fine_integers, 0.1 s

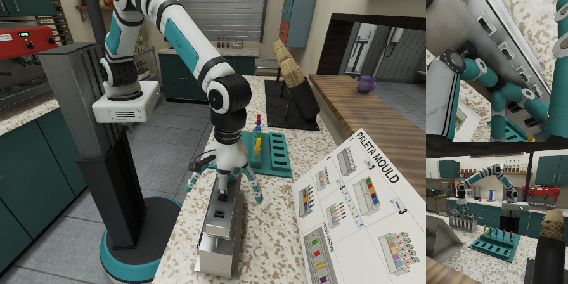R 451 -469 165, 0 1 -100, 23 97 1, 11, tips 0 -13 132, 94 -30 144, 7 12 133, -7 12 133, -89 -29 145. Base. Camera 403 -874 561, 3 84 -54, 100 -4 0
45133,-46865,16480,-3627,-31190,-104,1067,0,-1315,13243,9358,-3027,14372,653,1164,13291,-673,1171,13257,-8897,-2862,14485,0,0,0

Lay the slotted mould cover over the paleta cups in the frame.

45135,-46865,15400,-3510,-31305,-563,0,0,273,11883,9415,-3033,14326,351,-526,11980,-475,-418,12139,-8948,-2876,14469,-11,12,0
